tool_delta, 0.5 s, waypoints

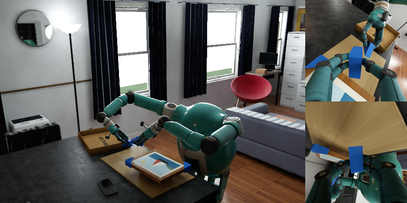R -185 756 1705, 70 63 -34, 22 25 94, 23, tips 0 -21 145, 12 19 146, -12 19 146. L -101 697 1599, -68 63 37, 30 -22 93, 23, tips 0 20 145, 12 -20 146, -12 -20 146. Base. Camera 1772, 0 27 96, 100 2 0

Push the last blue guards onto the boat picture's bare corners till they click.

R433528557534494446485t500523490i500483494m500482493 L461348377470508443485t500478490i500518493m500519493 B500500500
